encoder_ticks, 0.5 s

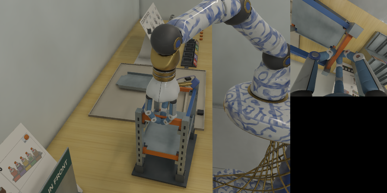R joints -33 46 33 56 -26 85 -24, 449 424 255, 2 -5 -100, 9 99 -5, 4, tips 0 -15 146, 5 5 144, -5 6 144. Torso joints 588. Base. Camera 367 1050 749, 17 -82 -55, -98 -20 0
1668,2572,2420,2686,1756,3019,1774,4,0,-15,146,5,5,144,-5,6,144,588,0,0,2048

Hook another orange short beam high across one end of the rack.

1673,2575,2418,2711,1755,2992,1779,4,0,0,138,-11,-6,132,10,-4,133,588,0,0,2048
